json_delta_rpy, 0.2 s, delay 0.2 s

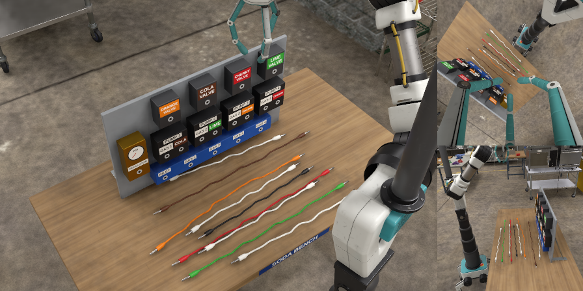R 422 -66 733, 0 0 -100, 0 100 0, 40, tips 0 -26 200, 23 13 200, -23 13 200. Base. Camera -214 737 1492, 47 -50 -73, -73 -68 -1

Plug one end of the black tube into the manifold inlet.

{"arm": {"position": {"x": 2.7, "y": 3.4, "z": -18.8}, "grip": 0.22}}
